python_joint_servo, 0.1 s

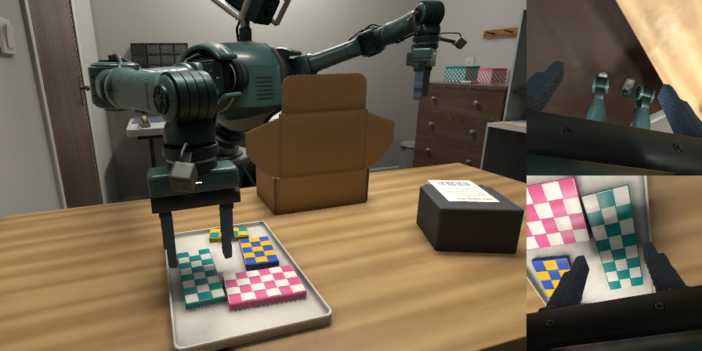R joints 95 86 -97 67 -89 88 -157, 372 -653 44, 1 0 -100, -66 -75 -1, 64. L joints 111 28 -95 77 -73 99 -131, 523 144 202, 0 0 -100, 0 -100 0, 110. Torso joints 302. Base. Camera 681 -991 288, -50 82 -29, 86 51 -2
right.servo_j([1.667, 1.500, -1.696, 1.173, -1.553, 1.531, -2.747])
right.gripper.move(0.064)
left.servo_j([1.934, 0.484, -1.653, 1.336, -1.278, 1.729, -2.278])
left.gripper.move(0.110)
torso.move(0.302)
base.move(0.000, 0.000, 0.000)

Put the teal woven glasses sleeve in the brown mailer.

right.servo_j([1.658, 1.503, -1.700, 1.179, -1.549, 1.519, -2.744])
